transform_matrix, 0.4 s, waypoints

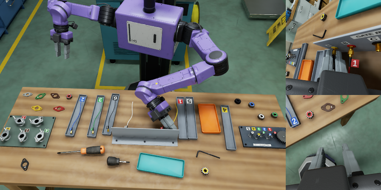R 419 -330 152, 37 0 -93, 0 -100 0, 38. L 578 293 40, 43 77 -46, 18 -58 -80, 8. Base. Camera 1128 357 950, -59 -22 -78, -34 94 0
right matrix: 0.928 -0.002 0.372 0.419 -0.001 -1.000 -0.002 -0.330 0.372 0.001 -0.928 0.152; gripper: 0.038
left matrix: 0.885 0.180 0.430 0.578 -0.259 -0.577 0.775 0.293 0.387 -0.797 -0.464 0.040; gripper: 0.008
base: 0.000 0.000 0.000

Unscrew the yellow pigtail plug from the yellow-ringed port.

right matrix: 0.928 -0.003 0.373 0.419 -0.002 -1.000 -0.003 -0.330 0.373 0.003 -0.928 0.153
left matrix: 0.746 0.302 0.594 0.578 0.192 -0.951 0.242 0.293 0.638 -0.066 -0.767 0.041; gripper: 0.000
